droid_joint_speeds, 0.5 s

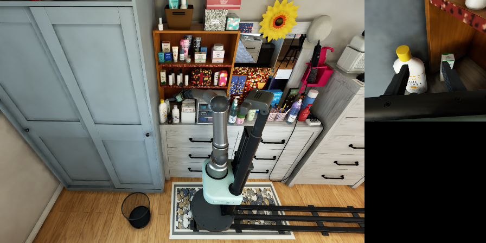R joints 49 6 -16 109 78 34 86, 391 -474 1146, 77 -43 -48, -48 -88 0, 54. Torso joints 450. Base. Camera 264 768 1961, 3 -76 -65, -100 -3 0

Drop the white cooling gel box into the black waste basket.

[0.02, 0.20, 0.02, -0.13, 0.34, -0.07, -0.25, 0.53, 0.000, 0.000, 0.000, 0.000]
